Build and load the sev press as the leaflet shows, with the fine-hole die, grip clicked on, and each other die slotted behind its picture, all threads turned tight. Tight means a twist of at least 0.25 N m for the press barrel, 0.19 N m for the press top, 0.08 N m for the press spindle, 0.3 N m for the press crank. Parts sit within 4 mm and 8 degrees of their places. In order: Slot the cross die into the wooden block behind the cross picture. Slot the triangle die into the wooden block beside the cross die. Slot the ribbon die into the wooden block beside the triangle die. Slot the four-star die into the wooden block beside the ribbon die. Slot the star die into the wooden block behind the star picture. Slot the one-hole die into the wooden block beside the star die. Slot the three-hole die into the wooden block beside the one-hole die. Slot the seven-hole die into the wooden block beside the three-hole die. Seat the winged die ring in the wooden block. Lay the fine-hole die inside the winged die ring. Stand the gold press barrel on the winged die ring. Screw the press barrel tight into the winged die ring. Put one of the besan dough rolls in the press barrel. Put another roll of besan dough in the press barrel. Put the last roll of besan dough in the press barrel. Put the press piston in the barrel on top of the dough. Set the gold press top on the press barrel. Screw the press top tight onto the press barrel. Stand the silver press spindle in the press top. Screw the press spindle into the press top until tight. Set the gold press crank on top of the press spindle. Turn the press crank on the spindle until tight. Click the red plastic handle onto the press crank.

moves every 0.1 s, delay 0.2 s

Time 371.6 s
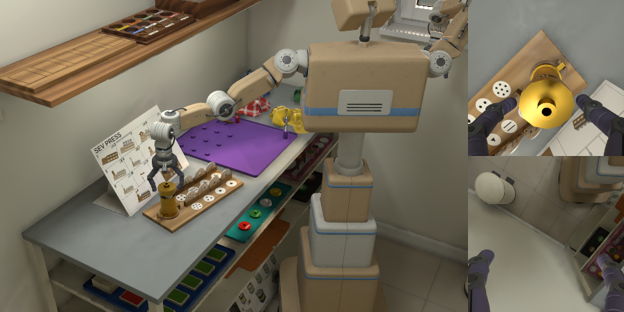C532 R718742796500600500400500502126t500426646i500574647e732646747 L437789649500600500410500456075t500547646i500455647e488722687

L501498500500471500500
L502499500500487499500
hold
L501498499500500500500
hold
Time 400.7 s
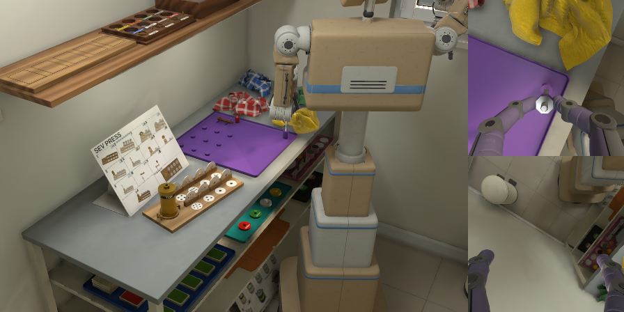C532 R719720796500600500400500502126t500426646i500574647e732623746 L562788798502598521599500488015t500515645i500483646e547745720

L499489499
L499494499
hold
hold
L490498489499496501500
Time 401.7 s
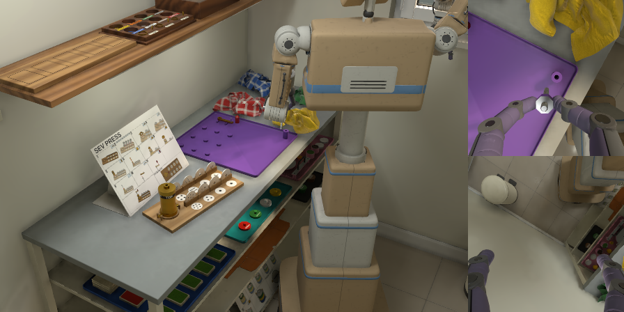C532 R719720796500600500400500502126t500426646i500574647e732623746 L552782789496598518600504499015t500515645i500483646e540744714

L456505471497490504500e488495476
L455505470497490504500e491495476
L455505471498490504500
L455505471498490504500
L455505471498491504500
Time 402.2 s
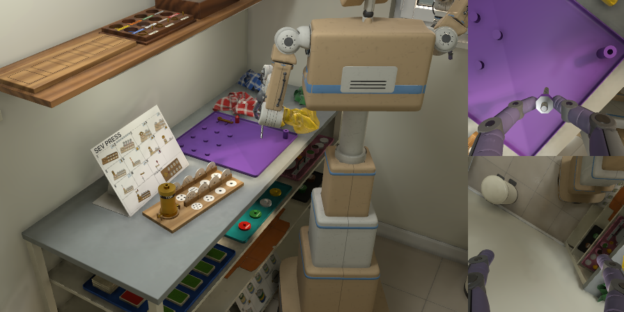C532 R719720796500600500400500502126t500426646i500574647e732623746 L526785772487599510597511520015t500515645i500483646e536742700

L454505470498491503500
L455504470498491503500
L455503469498491504500
L455503468499491504500
L456502468499491503500
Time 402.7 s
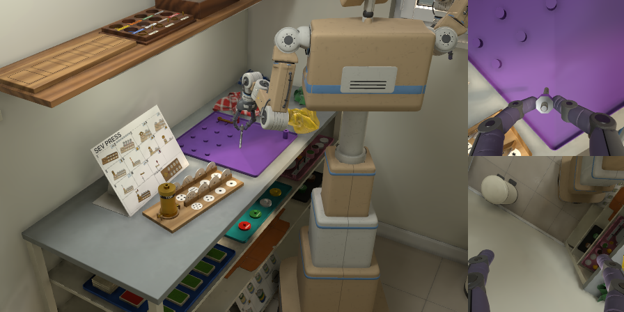C532 R719720796500600500400500502126t500426646i500574647e732623746 L505788758481598505593516534015t500515645i500483646e540741693

L457501467499491503500
L457500466499491504500
L459498465499491504500
L460497463500491503500
L460495461500490503500
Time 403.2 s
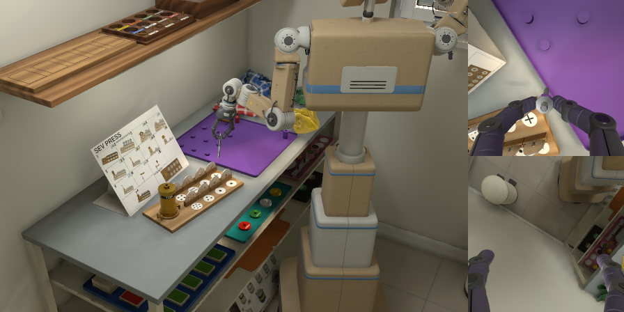C532 R719720796500600500400500502126t500426646i500574647e732623746 L480789738476597499584521550015t500515645i500483646e544743697

L462494461500490503500
L463492460500491503500
L465491459500491502500
L467488457500490502500
L470486457501490502500
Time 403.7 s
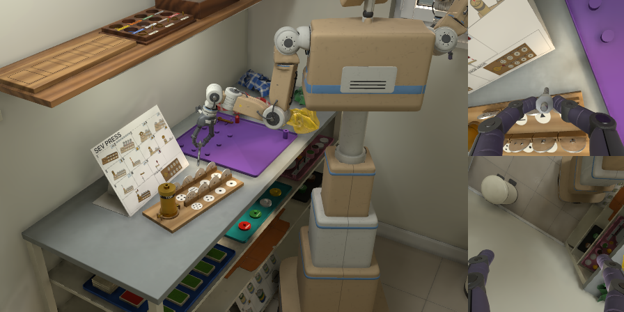C532 R719720796500600500400500502126t500426646i500574647e732623746 L461786720473596497574523563015t500515645i500483646e538743706

L473484456501491502500
L476482456501491502500
L479479454502490502500
L482478455502490501500
L485477454502490501500
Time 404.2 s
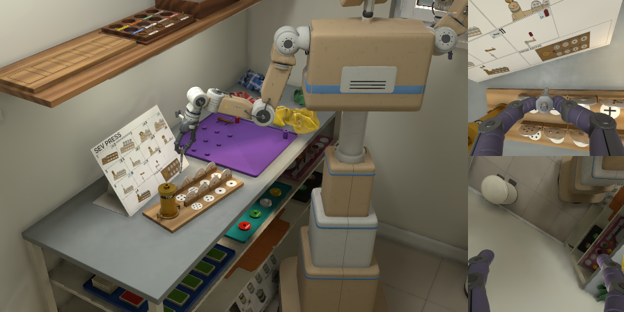C532 R718720796500600500400500502126t500426646i500574647e731623747 L445777694471595495560523577015t500515645i500483646e524740707

L486475453503490501500
L490474454504490500500
L493473453504489499500
L496474453505488498500
L498475454506487498500
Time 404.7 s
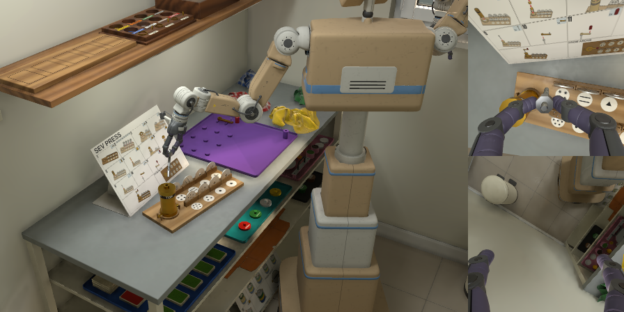C532 R718720796500600500400500502126t500426646i500574647e731623747 L438764669472596496544517588015t500515645i500483646e510731698

L500479458507486497500
L501485463508486496500
L502498478507489496500
L502507490504493497500
L501507497501496498500
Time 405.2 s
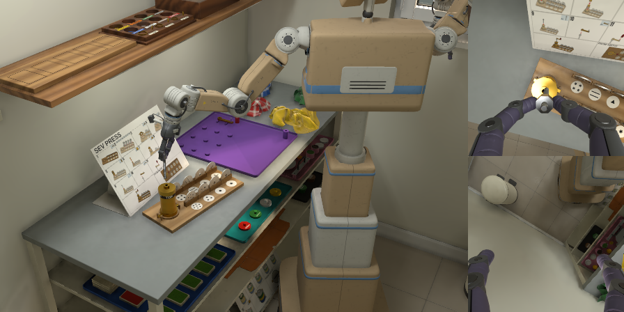C532 R718720795500600500400500502126t500426646i500574647e731623747 L437757650478597504523501597015t500515645i500483646e500718687

hold
hold
hold
hold
hold
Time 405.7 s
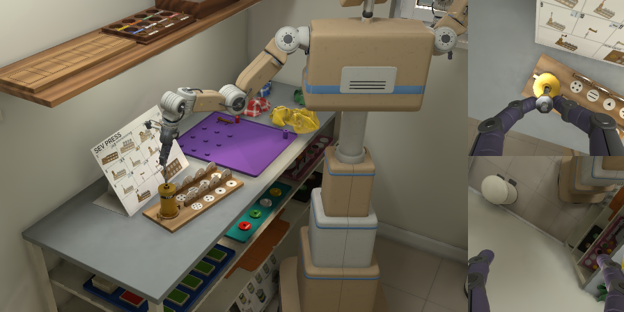C532 R718720796500600500400500502126t500426646i500574647e731623747 L437759649480598504519500598015t500515645i500483646e499717687

L503498499
hold
hold
hold
L501500500
L500501501500500501500
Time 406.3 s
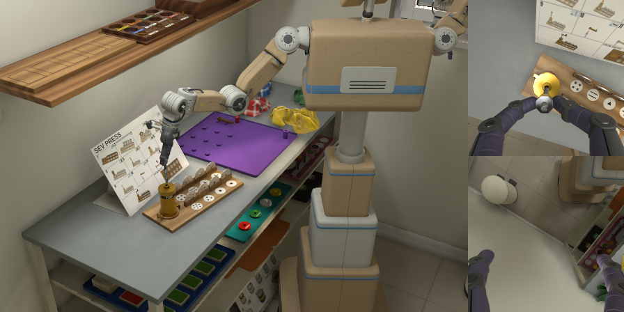C532 R718720796500600500400500502126t500426646i500574647e731623747 L438759649480598504519500598015t500515645i500483646e500717686

L500502501
L500501500
L500500500
hold
hold
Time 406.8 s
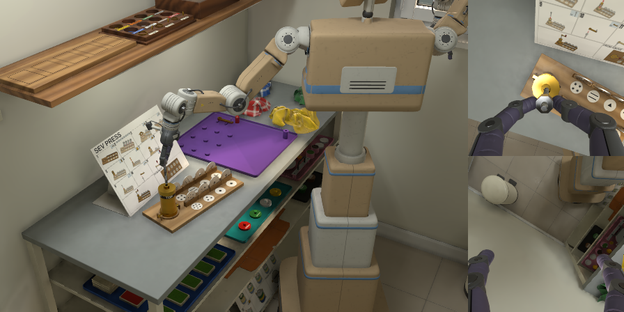C532 R718720796500600500400500502126t500426646i500574647e731623747 L437760650479598504519500598015t500515645i500483646e500718687

hold
L501499498499500500500
hold
L502500498499500500500
L502501499
L501501499
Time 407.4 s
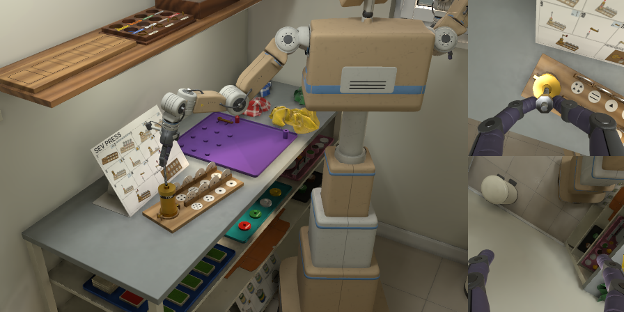C532 R718720796500600500400500502126t500426646i500574647e731623747 L437761649479598502519502598015t500515645i500483646e500718687

L501501499
L501500499
L501500499
L501500499
hold
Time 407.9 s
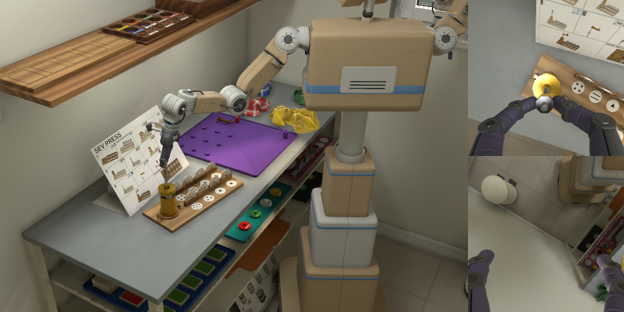C532 R718720796500600500400500502126t500426646i500574647e731623747 L437762650479598502519502598015t500515645i500483646e500719688

hold
Lt500481491i500528487
Lt500493498i500510497
Lt500501500i500499500
Lt500503500i500497500
Lt500504500i500495500
Lt500507500i500494500
Lt500506500i500497500
hold
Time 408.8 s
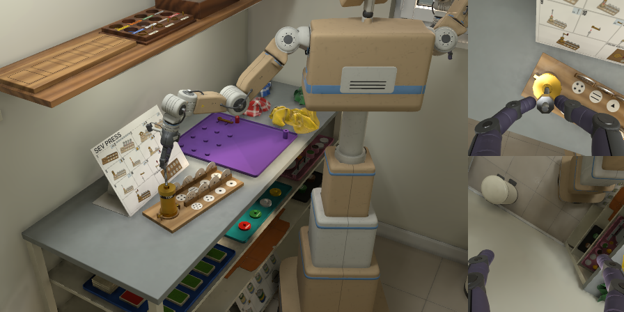C532 R718720796500600500400500502126t500426646i500574647e731623747 L437762650479598502519502598026t500521646i500478646e500719688

L501499499500500499500t500501500
L500498499500500494500
L499497499499500489500
L498497499498500487500
L499497499499497487500
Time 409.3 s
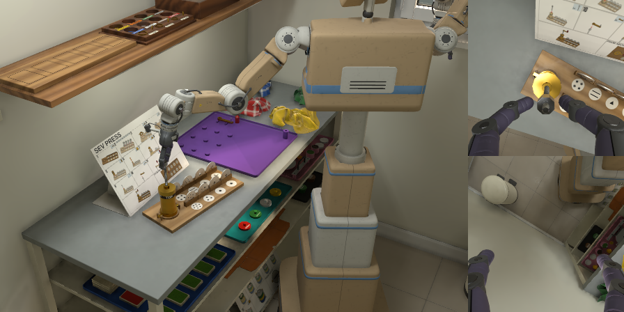C532 R718720796500600500400500502126t500426646i500574647e731623747 L437762649487599502520501598031t500524646i500477646e497715686

L500497499500479492500
L501498499500459497500
L501498499500449500500
L501498499500448500500
L501498499500447500500
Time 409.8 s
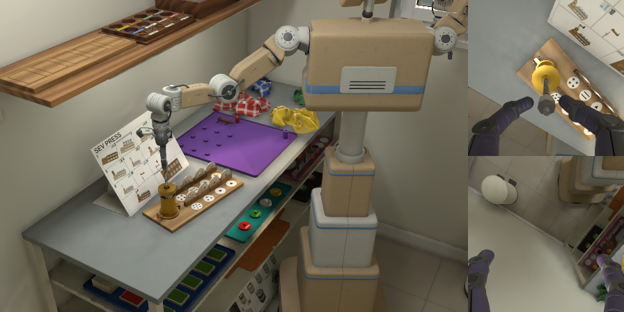C532 R718720796500600500400500502126t500426646i500574647e731623747 L437761649499600500461500592031t500524646i500477646e491704685

L501499500500447500500
L501499500500447500500e495491502
L501498500500450499500e498497501
L502498499500469500500
L502498499500490500500
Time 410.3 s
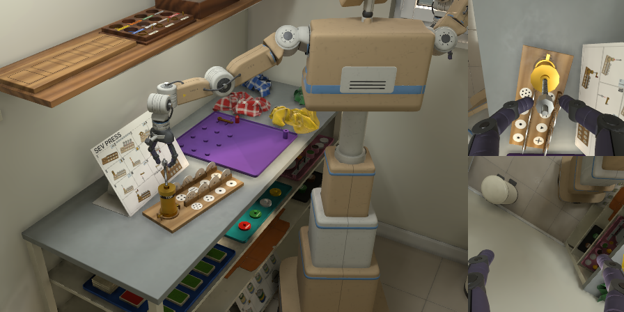C532 R718720796500600500400500502126t500426646i500574647e731623747 L437762649500600500404500529031t500524646i500477646e487699686

hold
hold
Lt500495500i500505500
hold
Lt500495500i500505500
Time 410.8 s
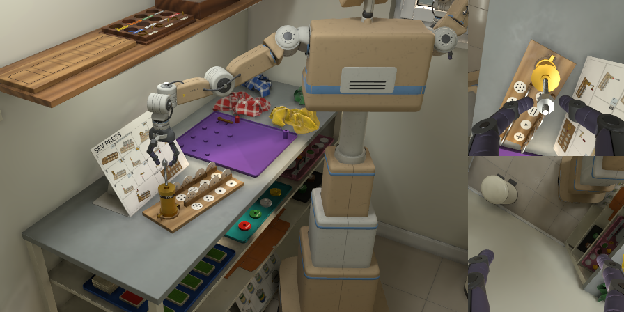C532 R718720796500600500400500502126t500426646i500574647e731623747 L437761649500600500402500520029t500523646i500478646e487699686

Lt500495500i500505500
L501499499t500495500i500505500
Lt500498500i500499500
Lt500492496i500514494
Lt500482492i500528487
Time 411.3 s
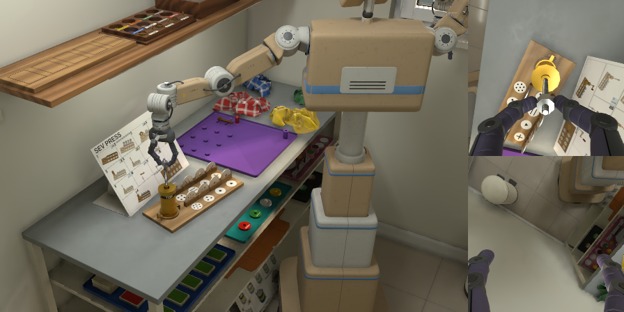C532 R718720796500600500400500502126t500426646i500574647e731623747 L437761649500600500402500520019t500517646i500481647e487698686

Lt500476487i500537479
Lt500477488i500536480
L502498499500502500500t500476488
L502497499500516500500t500477488
L502498499500533501500
L502498499500547501500
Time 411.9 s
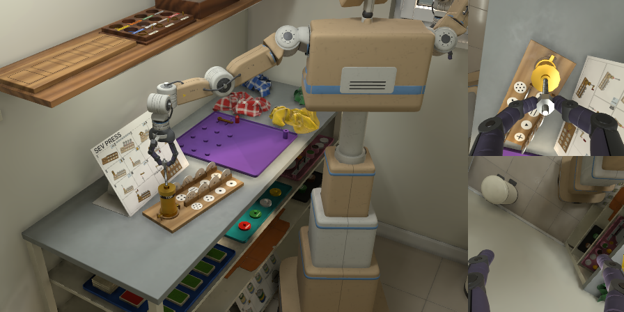C532 R718720796500600500400500502126t500426646i500574647e731624747 L437762649500600500404500529015t500515645i500484646e488699686

L502497499500554500500
L502498499500557500500
L501498499500557501500
L502498499500559501500
L502498499500558500500
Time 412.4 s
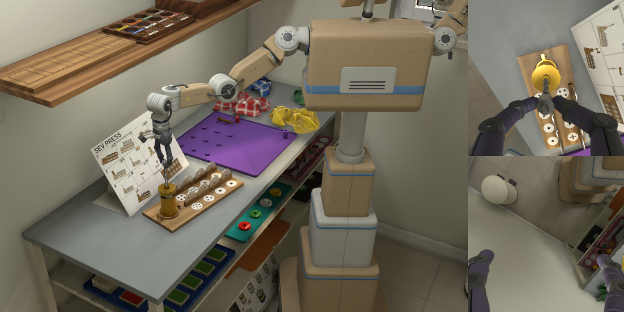C532 R718720796500600500400500502126t500426646i500574647e731624747 L437762649500600500459500591015t500515645i500484646e493707685

L501498499500557500500
L501498499501559500500
L501498498501557500500
L501498498500557501500
L501498499500557501500
